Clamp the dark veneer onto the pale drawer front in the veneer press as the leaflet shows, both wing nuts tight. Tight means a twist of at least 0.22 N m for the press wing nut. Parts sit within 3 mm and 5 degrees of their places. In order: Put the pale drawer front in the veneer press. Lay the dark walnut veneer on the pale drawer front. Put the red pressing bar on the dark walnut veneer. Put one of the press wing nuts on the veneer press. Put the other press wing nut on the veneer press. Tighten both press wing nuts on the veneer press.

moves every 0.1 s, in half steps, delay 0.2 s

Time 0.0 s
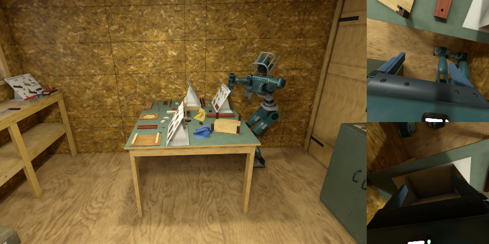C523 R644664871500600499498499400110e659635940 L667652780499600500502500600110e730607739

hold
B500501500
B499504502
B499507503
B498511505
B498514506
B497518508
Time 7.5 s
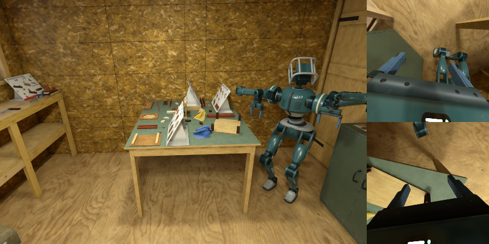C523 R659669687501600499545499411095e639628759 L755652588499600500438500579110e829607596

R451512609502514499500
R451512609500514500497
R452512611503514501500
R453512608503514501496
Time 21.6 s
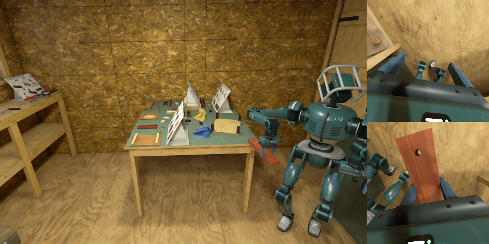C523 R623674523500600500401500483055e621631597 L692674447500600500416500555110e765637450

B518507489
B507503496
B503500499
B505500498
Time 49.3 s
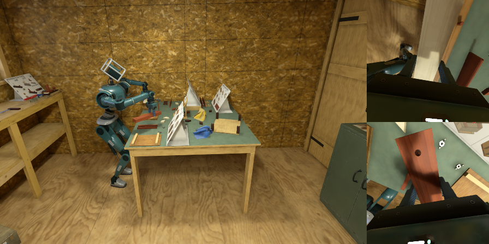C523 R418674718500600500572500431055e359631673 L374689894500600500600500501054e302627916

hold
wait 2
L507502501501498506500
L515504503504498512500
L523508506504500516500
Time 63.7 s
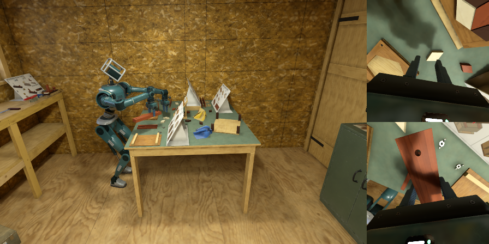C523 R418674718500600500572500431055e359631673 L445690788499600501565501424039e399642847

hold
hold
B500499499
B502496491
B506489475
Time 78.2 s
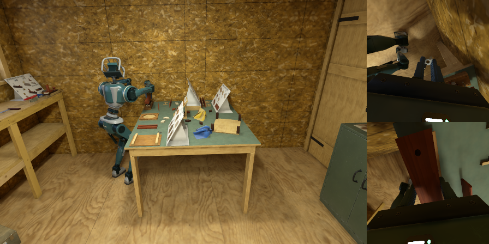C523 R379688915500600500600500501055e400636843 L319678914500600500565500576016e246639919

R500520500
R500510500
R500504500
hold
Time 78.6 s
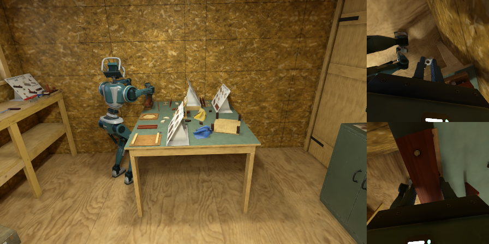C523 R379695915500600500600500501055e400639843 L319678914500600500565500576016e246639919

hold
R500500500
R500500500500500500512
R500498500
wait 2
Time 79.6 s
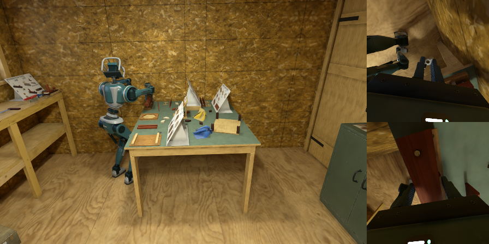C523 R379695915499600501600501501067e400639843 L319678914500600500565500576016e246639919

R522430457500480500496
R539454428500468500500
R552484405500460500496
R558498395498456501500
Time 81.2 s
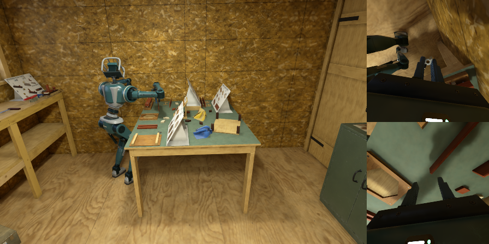C523 R418680840500600501543499590049e436635768 L319678914500600500565500576016e246639919

R557500393497454499497
R555502394497454499500
R555500394498454501500
R551500399498458501500
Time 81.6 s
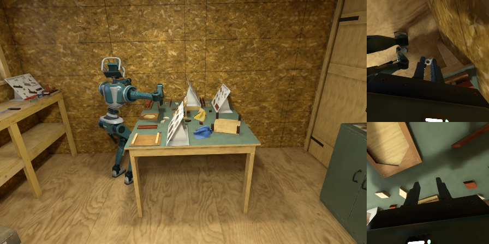C523 R431680817500600501509499600041e428635742 L319678914500600500565500576016e246639919

R547500408500462500497e452500439
R536502431499470498500e465504459
R524502456497480499500
R511502478498490501500
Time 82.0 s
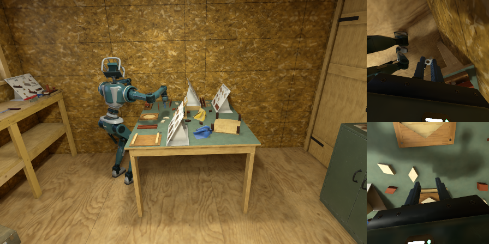C523 R442680795499600501477499597038e416633725 L319678914500600500565500576016e246639919

R503502494500496500500
R500500500
hold
B500500499
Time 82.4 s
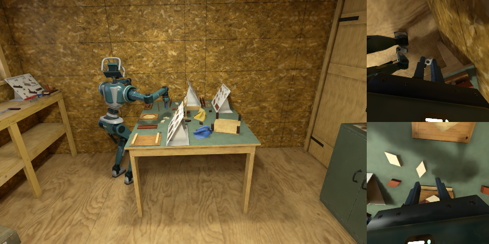C523 R446681789500600500468499595038e413633722 L319678914500600500565500576016e246639919

B498499491
B496498477
B493497461
B490497449
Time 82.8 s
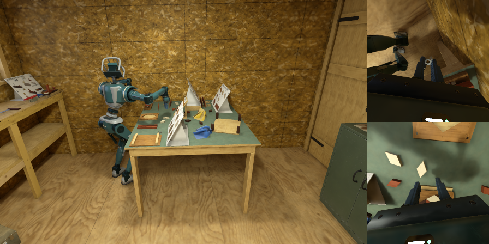C523 R445680787500600500469500595038e412633720 L320679914500600500566500575016e247639920

B488496439
B488495433
B488495432
B488496436
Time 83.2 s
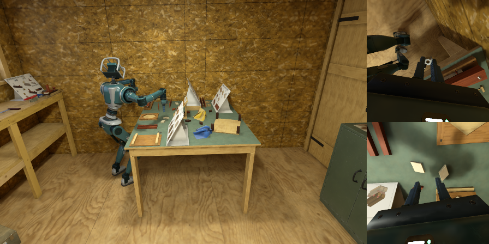C523 R441680762500600500483500599038e397633701 L335678906500600500576500564016e264639923

B489497443
B492497454
B495498468
B497499483
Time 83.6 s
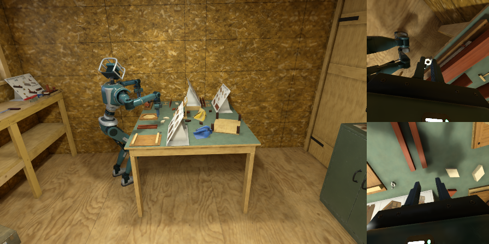C523 R428681731500600501503499600038e374633680 L354678892500600500588500548016e287639923

hold
hold
hold
hold
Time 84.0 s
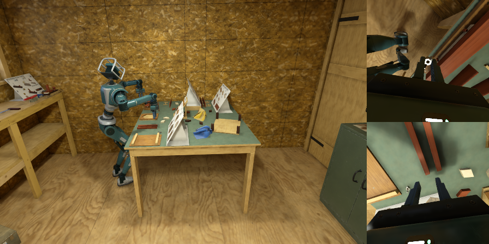C523 R423680721500600501510499600038e366633674 L359678888500600500591500542016e295639923

hold
R506506486
R515516468
R521524449
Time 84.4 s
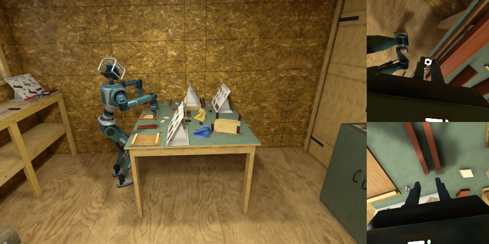C523 R424681722500600500509500600038e366633674 L359678888500600500591500542016e294639923

R528530436
R533534424
R536538418
R533536424
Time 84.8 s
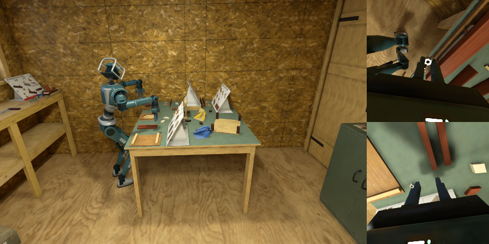C523 R428685711500600501509499600038e364633673 L359678888500600500591500542016e294639923

R529530435
R522522452e507508501
R513514468
R508506485
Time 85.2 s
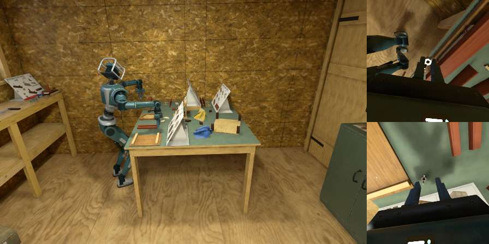C523 R436693695500600501510499600038e364632673 L359678888500600500591500542016e294639923

R503502496498500501500
hold
hold
hold
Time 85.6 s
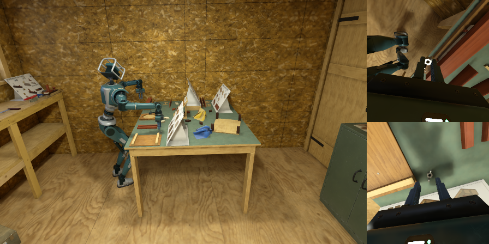C523 R438695690500600501509499600038e365633674 L359678888500600500591500542016e294639923

hold
R500518504500498500497
R499536507500498500496
R499542507
R500540504
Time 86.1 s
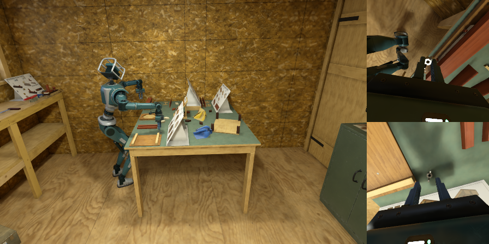C523 R438697691500600500509500600036e365633674 L359678888500600500591500542016e294639923

R500536500499500498500
R500530500
R500518500
hold
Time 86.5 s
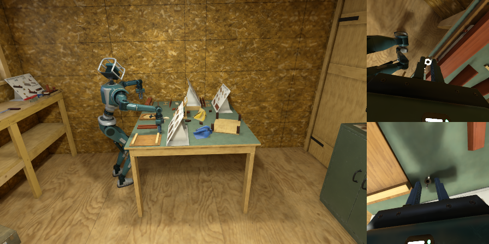C523 R438706692500600500509500600034e367633674 L359678888500600500591500542016e294639923

hold
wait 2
R500500500500500500466
hold
hold
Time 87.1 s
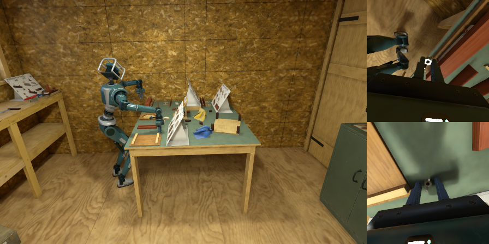C523 R438708692500600500509500600034e367633674 L359678888500600500591500542016e294639923

hold
hold
hold
R500496500 L501500502
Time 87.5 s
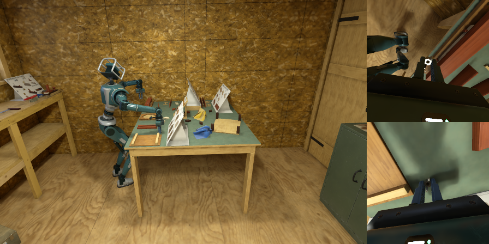C523 R438708692500600500509500600016e367633674 L359678888500600500591500542016e294639923

R498476501 L507500517500496500500
R498452501 L512502536500492500500
R501422502 L519502558500488500500
R499402507e491504496 L527504574500484500500
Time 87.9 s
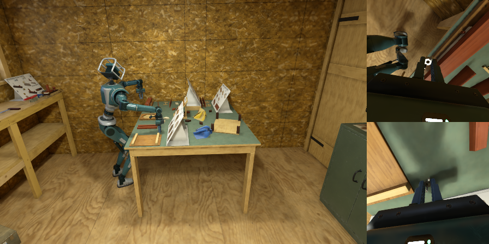C523 R437704692500600500509500600016e367633674 L360678890500600500590500544016e294639923

R491406534501500502500 L531504585502480499500
R481420564 L533504593502478499500
R474452593 L535504597502478499500
R468484611 L536504594502480499500
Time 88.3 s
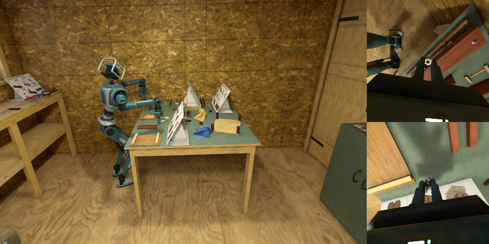C523 R436684697501600500509500600016e365633674 L366679907500600500583500556016e294639923

R466500617 L534504586502482499500
R464500618 L528504576502484499500
R466500617502500499500 L519510549502488499500
R466502617 L511516526502494499500
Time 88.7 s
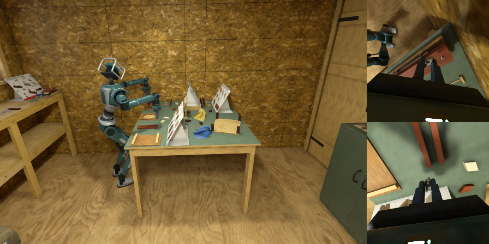C523 R429680721500600499508501600016e369633675 L373680927499600499573501568016e299639922

R466502617 L506512511
R465500620
R464500618
R464500618e578500568 Le498500501
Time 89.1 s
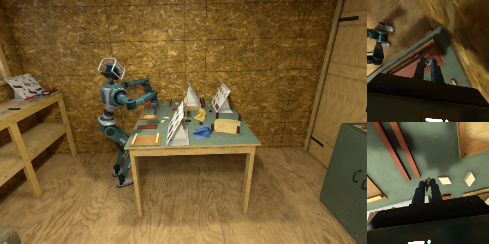C523 R421680747501600499508501600016e381634681 L375683933500600500570500571016e302640921

R466500617
R466498617
R464500616
R464500616
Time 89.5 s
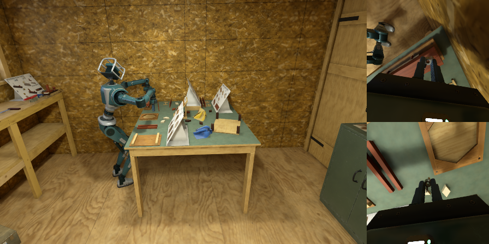C523 R413680772500600499508501600016e399634697 L375683933500600500571500571016e302640921

R464500616e551498611
R464500618503498501500e541496618
R466500617e529496620
R465500615502500499500e516496622
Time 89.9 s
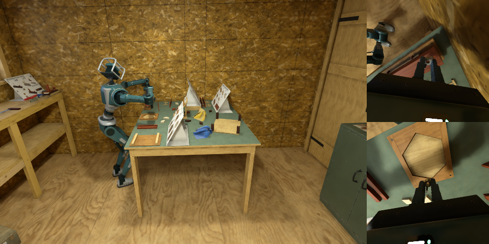C523 R406680795500600499508501600016e413635721 L375683933500600500571500571016e302640921

R464500616e507492621
R465500615e496498622
R465500615e485498618 Le500498500
R465500615
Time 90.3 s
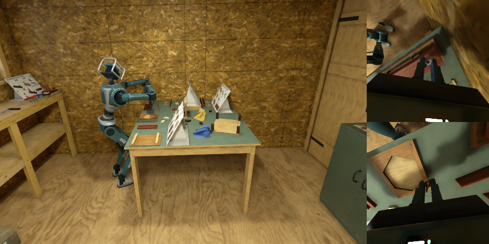C523 R397680824500600499508501600016e417634749 L375683933500600500571500571016e302640921

R465500615
R466500612
R469500609
R472500598
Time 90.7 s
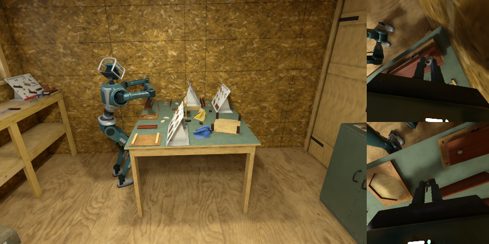C523 R389680850500600499508501600016e411633776 L375683933500600500571500571016e302639921

R482508568502498499500
R491516539
R499512516
L500500500
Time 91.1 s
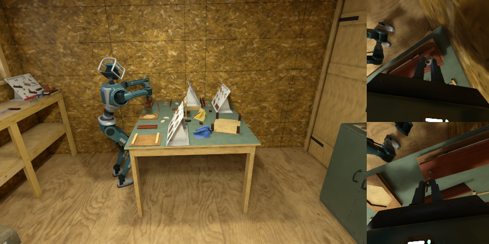C523 R383681868500600499507501600016e401632795 L375683933500600500571500571016e302639921

hold
hold
R495504503 L510502502
R487510505 L519506501
R486512503 L522506502
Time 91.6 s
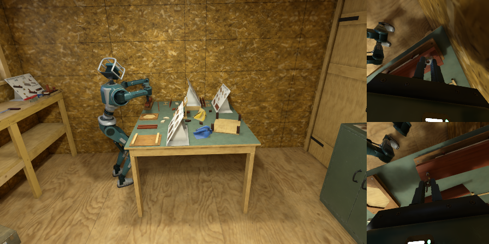C523 R383682869500600500507500600016e399633796 L375683933500600500571500571016e302639921

R488510502 L518506504
R492508502 L512506501
R498508501 L503508501
R500508500 L500508500
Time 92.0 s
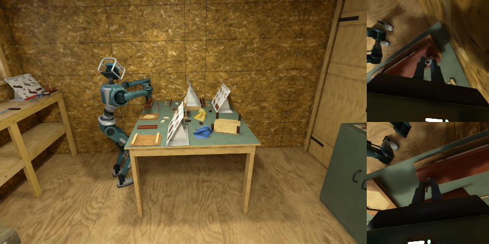C523 R380685870500600500507500600016e398634797 L380684933500600500571500571016e306640920

R500508500 L500506500
R500508500 L500506500
R500506500 L500508500
R500504500
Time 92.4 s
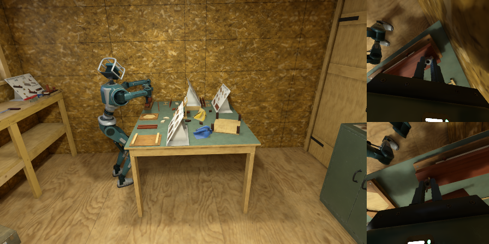C523 R380687870500600500507500600016e398635798 L380686933500600500571500571016e306640920

hold
hold
R500502500502548499500 L500502500500548500500
R500502500502598499500 L500502500500596500500e496490502
R500502500502614499500 L500502500500612500500
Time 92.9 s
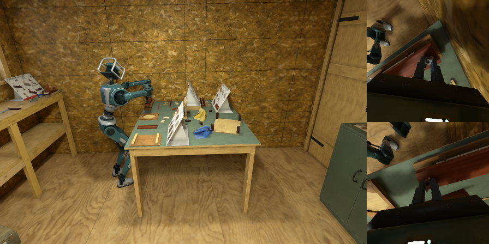C523 R380687870500600500512500599016e398635798 L380686933500600500574500567016e307641920

R500500500502614499500 L500500500500614500500
R500498500502614499500 L500498500500612500500
R500494500502606499500 L500494500500604500500
R500494500502564499500 L500494500500566500500
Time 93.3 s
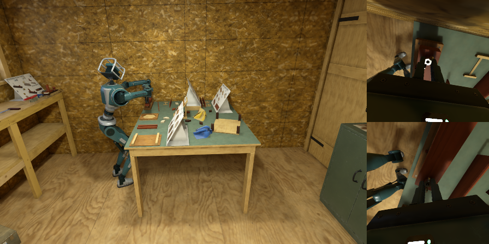C523 R380687870500600500583500556016e398636798 L380686933500600500599500488016e306640920

R500494500502522499500
hold
hold
R500494500502500499530 L500494500500500500530
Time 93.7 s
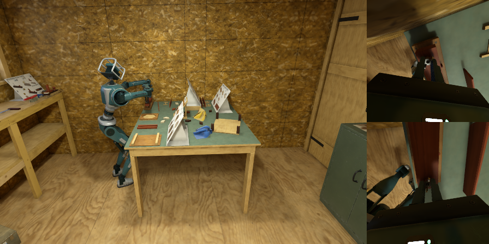C523 R380687870500600500598501519016e398636797 L380686933500600500587500451016e306640920

hold
hold
hold
hold
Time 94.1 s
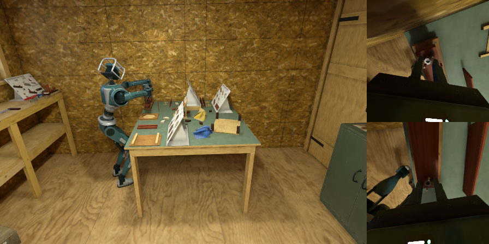C523 R379686870500600501598500518033e398635797 L380685933500600500587500450029e306640920

hold
R500500496500496500500 L496500497500498500500
R492494480500484500500 L479496491500484500500
R480490465500470500500 L460490485500470500500e455492512
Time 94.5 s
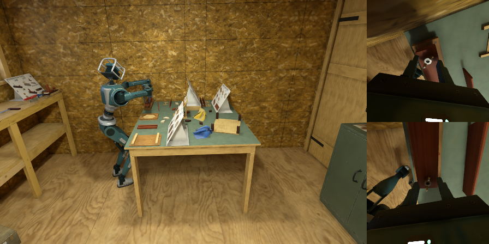C523 R380686870500600501598500519046e398635797 L380685933500600500587500451046e306640920

R473492465500464500500 L455492487500464500500
R472496472498462501500 L460498496498462501500
R470500486498462501500 L469502509498462501500
R469500501498462501500 L474500520500462500500
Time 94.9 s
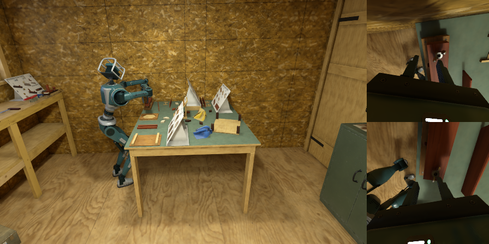C523 R375685863500600501591499541046e402635793 L372684931500600501596500471046e298639922

R473500514500462500500 L489500526500462500500
R485500524500462500500 L505502527500462500500
R500502530498462501500 L520502521501462502500
R518502529498464501500 L532502510500462500500
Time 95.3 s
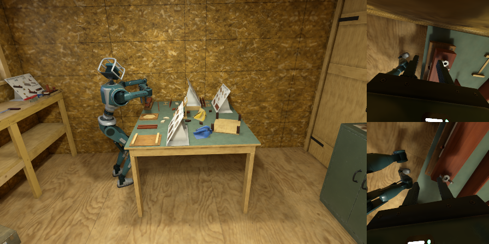C523 R370685863500600500576499565046e401635794 L368684934500600500600500500046e294639923

R533500519501462502500 L538500496500462500500
R542500512503462501500 L539500484502464499500
R546502498500464500500 L533500469502464499500
R544502481499466498500 L522500457500466500500
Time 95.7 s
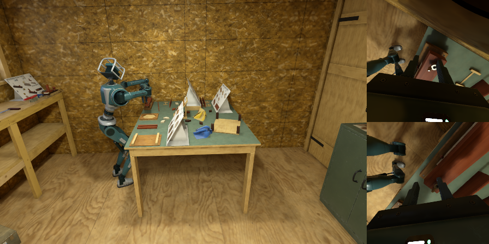C523 R374685868499600500554500584045e398634798 L374684936500600500596500529045e301639921

R533502469501476497500 L505500454499476498500e498500501
R517500464501488497500 L490500463499488498500e485496506
R498500465500494500500 L474502475500496500500
R483500468 L466502486
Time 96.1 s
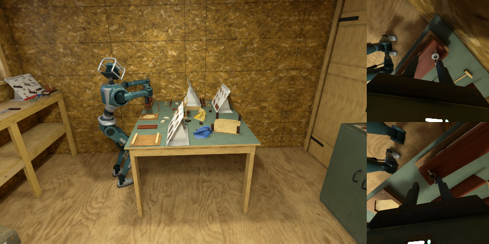C523 R382685864500600501534499594046e402634793 L378684927500600500587500550046e304640921

R472500476 L462500502498500501500
R463500490 L465500516
R463500508 L476500528
R467500519 L487500536
